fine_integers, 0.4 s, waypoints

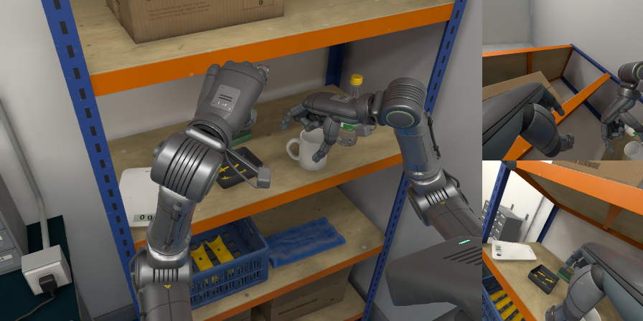R 632 -209 1132, 33 27 -90, 86 32 41, 59, tips 18 3 149, 18 108 150, 8 52 88, -12 48 78, -26 47 71. L 562 -55 1318, 64 -55 -53, -28 48 -83, 25, tips 18 -26 148, 18 -86 149, 7 -52 89, -12 -48 79, -25 -46 71. Camera -6 252 1682, 71 -34 -62, -45 -89 -2
63166,-20864,113242,16470,24451,6344,5927,1772,291,14852,1754,10830,14954,782,5166,8835,-1173,4806,7849,-2560,4663,7108,56234,-5481,131795,-7959,22602,-11472,2505,1791,-2604,14777,1806,-8578,14923,743,-5200,8863,-1163,-4791,7867,-2513,-4630,7051

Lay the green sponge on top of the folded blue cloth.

79432,-19141,110437,17560,22614,7238,5913,1778,301,14854,1758,10848,14953,782,5166,8846,-1182,4774,7806,-2566,4692,7079,56182,-5413,131906,-7943,22602,-11488,2485,1780,-2615,14776,1754,-8594,14966,738,-5224,8880,-1166,-4791,7862,-2475,-4633,7067
